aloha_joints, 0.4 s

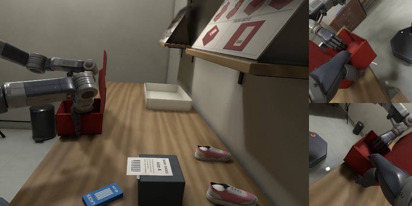R joints 29 64 -63 54 92 -88 -81, 555 -140 830, 0 3 -100, -15 99 3, 39, tips 17 29 125, 21 84 125, 4 81 127, -14 77 124, -27 76 109. L joints 21 67 -67 46 96 -87 -88, 559 90 817, 0 -2 -100, 30 95 -2, 2, tips 18 -43 123, 20 -62 125, 4 -58 124, -12 -54 120, -27 -56 108. Torso joints 518. Base. Camera 605 -908 1193, 30 91 -30, 95 -28 9
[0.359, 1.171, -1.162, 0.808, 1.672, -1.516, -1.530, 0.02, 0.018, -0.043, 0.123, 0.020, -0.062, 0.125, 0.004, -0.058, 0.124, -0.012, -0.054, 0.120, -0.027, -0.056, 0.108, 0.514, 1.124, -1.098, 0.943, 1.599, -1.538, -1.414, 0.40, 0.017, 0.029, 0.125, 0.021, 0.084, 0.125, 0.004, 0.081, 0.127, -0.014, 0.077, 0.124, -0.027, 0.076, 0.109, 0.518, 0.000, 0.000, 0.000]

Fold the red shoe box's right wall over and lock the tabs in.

[0.372, 1.157, -1.164, 0.795, 1.666, -1.519, -1.557, 0.00, 0.022, -0.081, 0.099, 0.020, -0.036, 0.114, 0.005, -0.048, 0.120, -0.012, -0.051, 0.119, -0.027, -0.056, 0.108, 0.524, 1.154, -1.136, 0.978, 1.526, -1.546, -1.356, 0.24, 0.017, 0.029, 0.125, 0.021, 0.077, 0.125, 0.004, 0.074, 0.126, -0.013, 0.067, 0.122, -0.027, 0.076, 0.109, 0.517, 0.000, 0.000, 0.000]
